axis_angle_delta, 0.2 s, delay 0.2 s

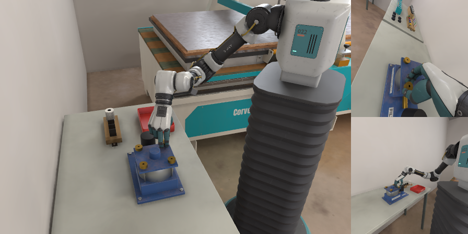R 443 -351 141, 0 0 -100, 93 36 -1, 16, tips 18 30 124, 23 60 125, 7 63 125, -10 40 58, -21 40 53. Base. Camera 1114 103 754, -72 -44 -53, -52 86 -1

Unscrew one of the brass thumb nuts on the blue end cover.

position: 0.1 -0.2 0.1; rotation: 0.00 0.00 1.00 45.7; gripper: 0.1; thumb: -0.3 3.0 -1.3; index: -0.3 -1.4 -0.5; middle: -0.1 -1.4 -0.6; ring: -0.1 0.2 -0.2; little: 0.0 0.2 -0.2
base: 0.0 0.0 0.0
